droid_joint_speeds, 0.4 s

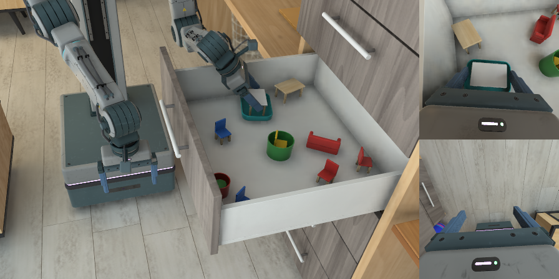R joints 56 -20 21 -11 -79 19, 732 18 643, 0 0 -100, 0 -100 0, 110. L joints 12 8 102 -32 -100 65, 545 417 714, 16 62 -76, 97 -26 -1, 94. Torso joints 642. Camera 1474 -1 1448, -71 21 -67, 26 96 3

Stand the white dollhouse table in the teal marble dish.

[0.00, 0.00, 0.00, 0.00, 0.00, 0.00, 0.00, 0.07, 0.01, 0.10, 0.00, -0.14, -0.09, 0.14, 0.000]
